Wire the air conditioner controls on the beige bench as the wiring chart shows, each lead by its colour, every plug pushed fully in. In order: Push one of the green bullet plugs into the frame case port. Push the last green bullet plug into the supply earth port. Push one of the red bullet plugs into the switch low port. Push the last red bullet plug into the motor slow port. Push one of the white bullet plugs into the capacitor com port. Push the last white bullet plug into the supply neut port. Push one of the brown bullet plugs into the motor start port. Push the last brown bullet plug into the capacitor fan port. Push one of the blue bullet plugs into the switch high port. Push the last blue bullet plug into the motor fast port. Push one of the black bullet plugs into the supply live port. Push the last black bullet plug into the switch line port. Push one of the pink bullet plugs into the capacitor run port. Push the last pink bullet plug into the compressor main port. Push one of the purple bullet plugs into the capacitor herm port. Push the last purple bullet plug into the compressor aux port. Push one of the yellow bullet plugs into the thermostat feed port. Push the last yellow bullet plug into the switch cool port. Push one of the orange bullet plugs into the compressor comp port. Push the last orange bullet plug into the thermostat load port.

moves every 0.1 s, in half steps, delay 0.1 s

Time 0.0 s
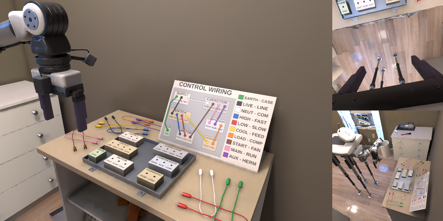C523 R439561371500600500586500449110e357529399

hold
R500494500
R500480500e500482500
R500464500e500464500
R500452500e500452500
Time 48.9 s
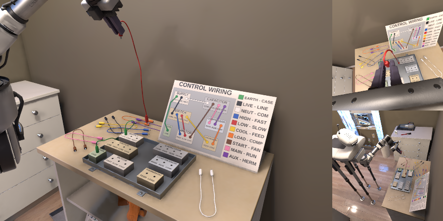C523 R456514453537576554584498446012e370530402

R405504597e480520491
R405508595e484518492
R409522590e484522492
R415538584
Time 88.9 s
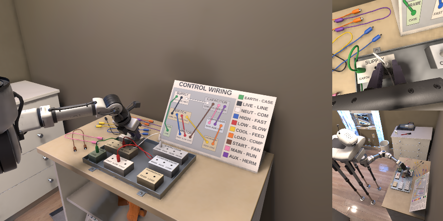C523 R468627477531583547585498447023e373578402

R499496497
R496474486
R497446470
R525422451e495460509
R557408441500500500540e520450528
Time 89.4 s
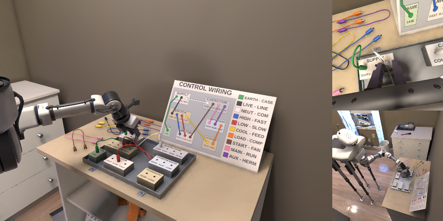C523 R467620473531583547585498447023e371574402

R581406438500500500540e544452540
R592410440498500499540e559456545
R590416444500500500540e563450544
R583424447500500500540
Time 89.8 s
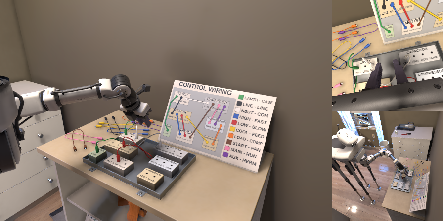C523 R484600460531583546585498447042e381564411

R564440460500500500540
R545458471
R521480486
R508494496
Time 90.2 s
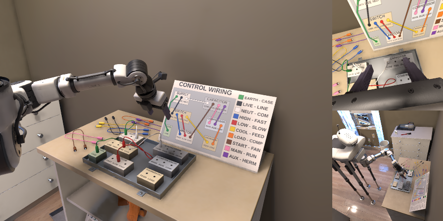C523 R496589452531583547585498447087e390558415

hold
R500500500
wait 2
B500501500
B500504500
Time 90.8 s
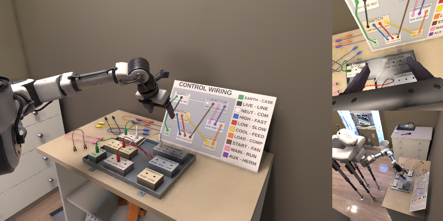C523 R496589452531583546585498447090e390558415

B501508500
B501513500
B501517500
B502521500
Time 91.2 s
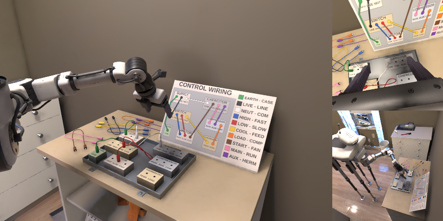C523 R493589455531583546585498447090e386558418

B503525500
B503529500
B503532500
B503535500
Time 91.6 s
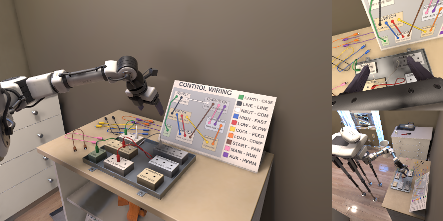C523 R483589462531583546585498447090e377558425

B504537499
B504540499
B504542500
B504544500
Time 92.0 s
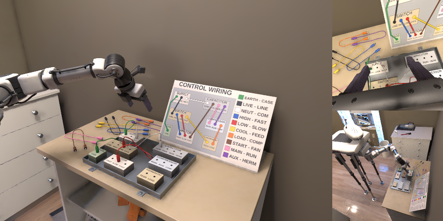C523 R471589472531583546585498447090e364558435

B504544500
B504545500
B504546500
B505546499
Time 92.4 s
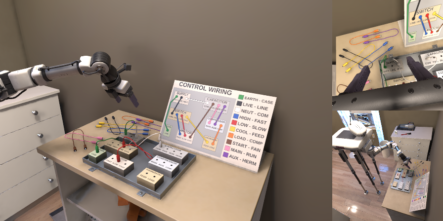C523 R455589483531583546585498447090e349558447

B505545499
B504544500
B504543500
B504541500
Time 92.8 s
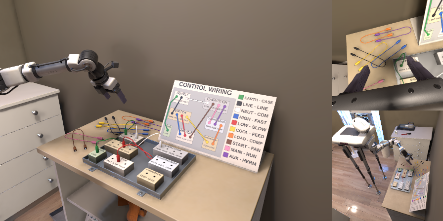C523 R441589495531583546585498447090e334558458

B504539500
B503536500
B503534500
B503531500
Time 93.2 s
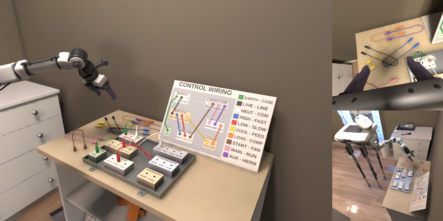C523 R430589503531583546585498447090e325558466

B503527500
B502523500
B502519500
B501515499
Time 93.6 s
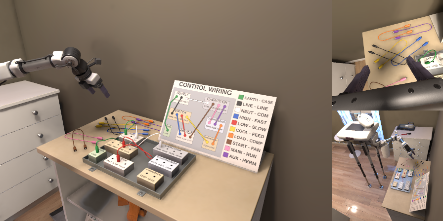C523 R421589510531583546585498447090e316558473

B501511499
B501506500
hold
hold
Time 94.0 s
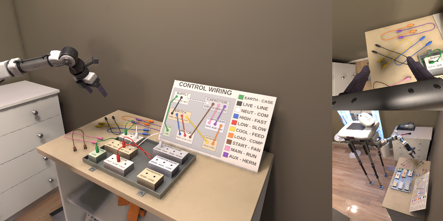C523 R418589512531583546584498447090e312558476

hold
hold
hold
R486520497487492506500
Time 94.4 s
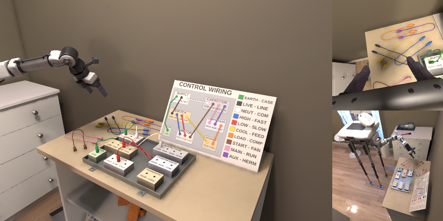C523 R418589512531583546585498447090e312558476

R470544496473482517500
R453568495456470523500
R444584492443462525500e527518507
R439592486436458523500e526530504
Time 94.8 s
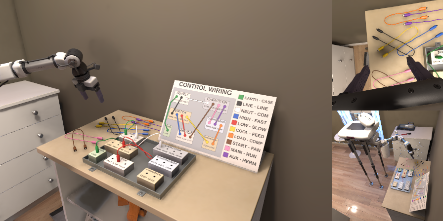C523 R411599511515595529592498461090e315560477

R440592484434458520500e519540500
R448594485441464514500e514550496
R459590489451470509500e511552493
R473574493467480504500
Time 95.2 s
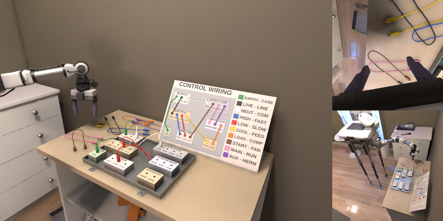C523 R399621508500598482600498491090e319571476

R487554496482488503500
R494528498
R498510499498500499500
hold
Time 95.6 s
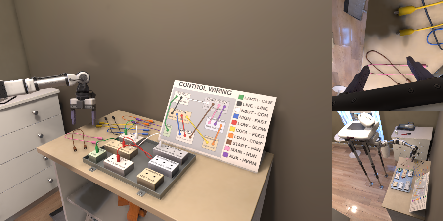C523 R397629508500597474600499496090e320575475

R500500500500500500500
R503496499500500500460
R502474494497498501460
R506450483494494500460e496466507
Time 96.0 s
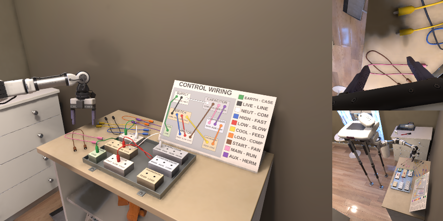C523 R397627507500596473600499496090e320575476

R516440446477482499500e493456508
R527446406459470497460e488466504
R536470379447460495465e480514491
R540492372444456492500e471556478
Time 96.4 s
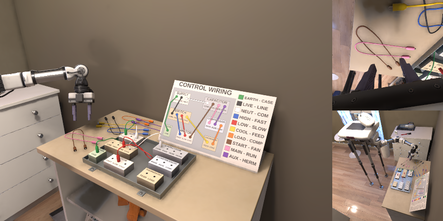C523 R402616490509587452599498516042e317570476

R537514382447460489500e467582466
R532530403456468487500e469586460
R521540435472478491500e478570465
R513540466485488493500e489546477
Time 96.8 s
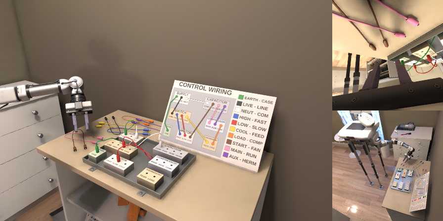C523 R408620472527569433593500537036e312582471

R504524489
R501510496
hold
hold
hold
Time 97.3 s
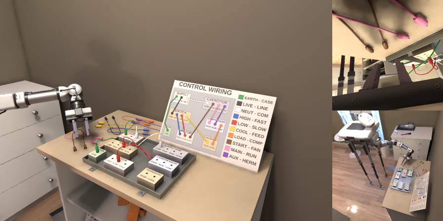C523 R409625469531566431592499540036e311588468

hold
R502516501498500499500
R504534501496498499500
R504546501
R502546501498500499500
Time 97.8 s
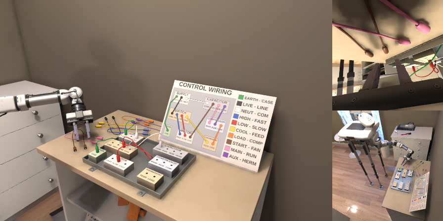C523 R410630469532564430591499541036e312591466

R502540501498500499500
R502532501
R500520500
hold
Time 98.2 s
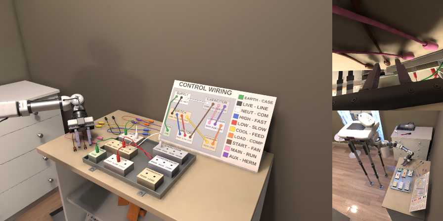C523 R410637469532563430591499541036e313594465

hold
R500502500500500500464
hold
hold
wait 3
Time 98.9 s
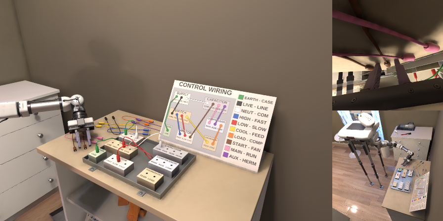C523 R410637469532563429591499541018e313594465

hold
hold
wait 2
R500488500
R500472500502502501500
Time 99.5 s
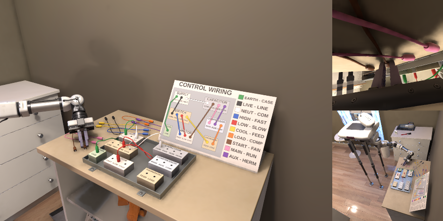C523 R410637469532563430591499541011e313594465

R498456499509510503500e502464520
R496448499516518508500e508448528
R494436498522522509500e510436533
R494424498529526508500e514428534
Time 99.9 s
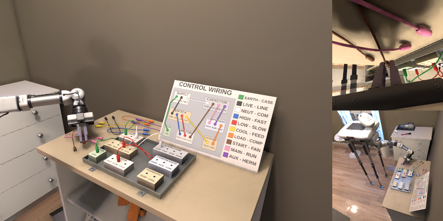C523 R409628469524570433594500533011e314585470

R494412500537536508500e520412536
R493404502546544507500e524396535
R492400504554550503500
R494398506557552500500e515390520
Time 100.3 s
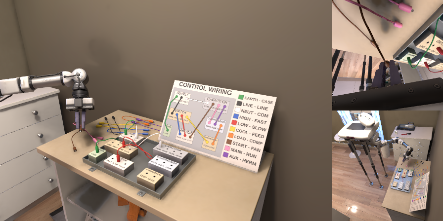C523 R408609469504588453600499506011e318564477

R496396507559552494500
R499396508559554488500e491378497
R502396507557554481500e477390486
R504394506554552476500
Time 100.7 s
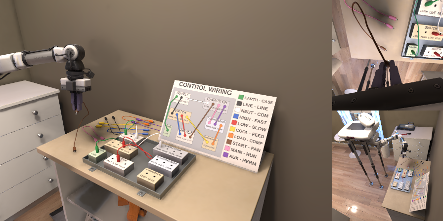C523 R407588470500600495594498467011e317541477

R507392504549550472500
R508390503545548471500
R508390501540544469500e448488479
R508388496533540469500e454498480
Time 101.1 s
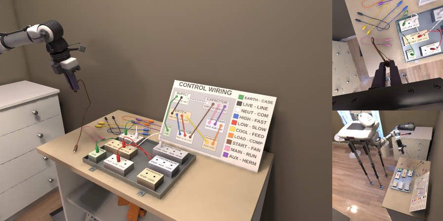C523 R408565471524593526576499435011e308534473

R508388494526534473500e469498486
R507390492518528477500e478498491
R505392491513520481500e494486494
R503396491509514486500e501478496
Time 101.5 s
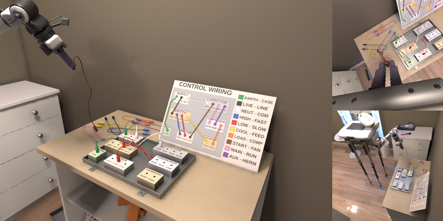C523 R409544469546582534560499420011e304534471

R501406490505510491500e509468497
R501418492502506494500e510464495
R500434494501502496500
R500448494
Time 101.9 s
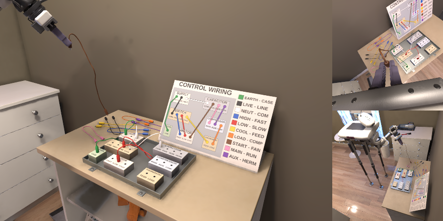C523 R409522467555577533554498416011e305526469

R499460496
R501472496
R501486498
R500496500
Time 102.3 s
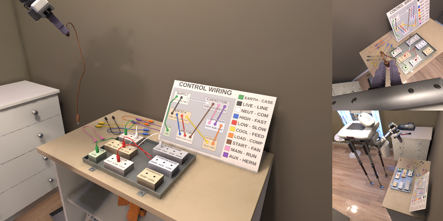C523 R409515466555577533554499416011e307522469

hold
hold
hold
hold
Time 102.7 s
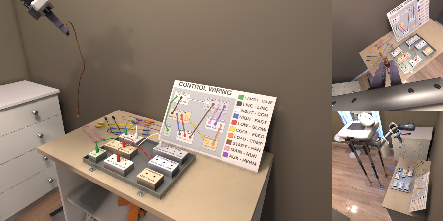C523 R409515466555577534554498416011e307522469

hold
R502500501
hold
hold
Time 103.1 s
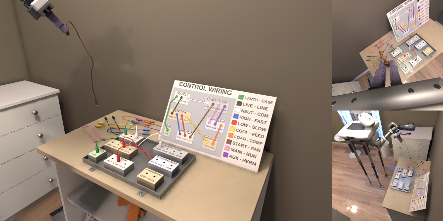C523 R410515466555577533554498416011e307522469

hold
hold
hold
hold
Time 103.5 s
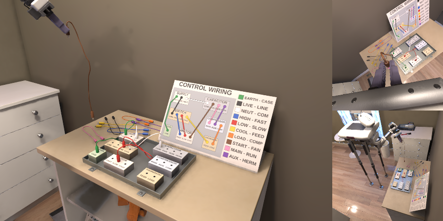C523 R410515466555577534554498416011e307522469

hold
hold
hold
hold
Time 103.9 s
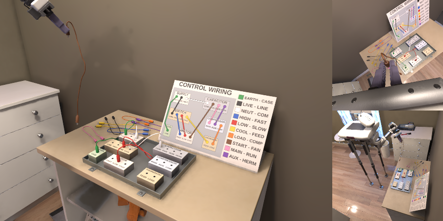C523 R410515466555577534554498416011e307522469

hold
hold
hold
hold
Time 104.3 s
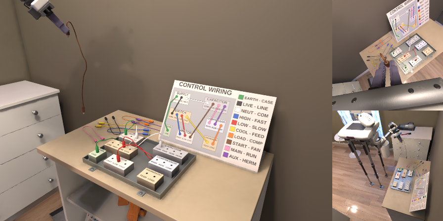C523 R410515466555577534554498416011e307522469

hold
hold
hold
hold
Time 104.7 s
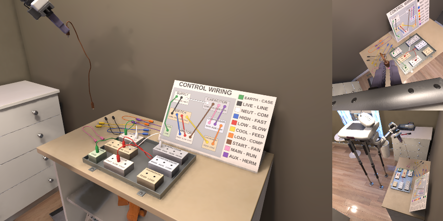C523 R410515466555577534554498416011e307522469

hold
hold
hold
hold
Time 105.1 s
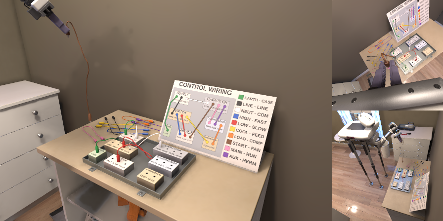C523 R410515466555577534554498416011e307522469

hold
hold
hold
hold
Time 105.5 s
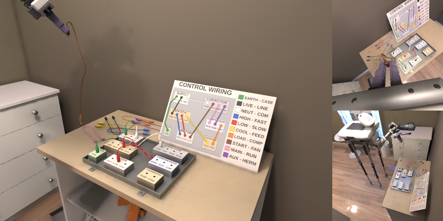C523 R410515466555577534554498416011e307522469

hold
hold
hold
hold
